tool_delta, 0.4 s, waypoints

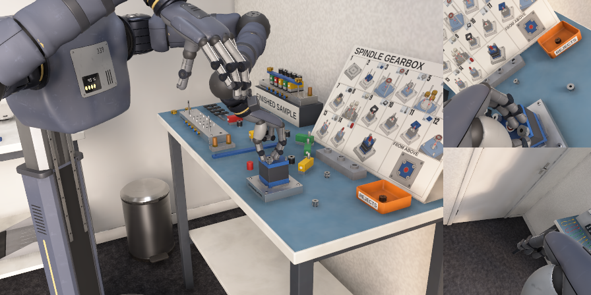R -25 192 729, 0 100 0, 87 0 -49, 96, tips 15 -12 123, 21 106 124, 4 106 125, -13 107 122, -28 104 102. L 94 462 1057, 0 100 -1, -91 -1 -42, 17, tips 15 -31 125, 24 -63 126, 7 -63 126, -10 -40 66, -21 -39 59. Base. Camera 575, -2 38 92, 100 5 0

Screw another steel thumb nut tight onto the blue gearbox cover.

R500500500 L500500503501499426501t500500500i500500500m500500500r500500500l500500500 B500500500
